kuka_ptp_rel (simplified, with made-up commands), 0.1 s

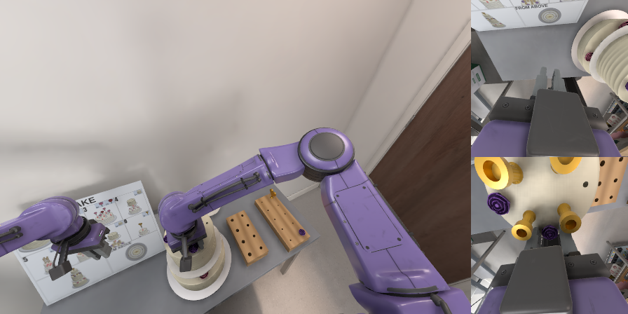R joints 115 4 68 105 -47 -78 99, 360 69 294, 0 0 -100, 25 -97 0, 39. L joints 159 71 13 125 -55 -86 64, 403 339 298, 0 0 -100, 0 -100 0, 14. Torso joints 821. Base. Camera 134 -18 828, 76 -17 -63, -21 -98 0

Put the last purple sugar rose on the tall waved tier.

R: PTP_REL {A1 0.55, A2 0.29, A3 0.31, A4 0.14, A5 0.74, A6 -0.43, A7 -0.09}
L: PTP_REL {A1 -0.05, A2 -0.01, A3 0.02, A4 -0.04, A5 -0.01, A6 0.03, A7 -0.04}
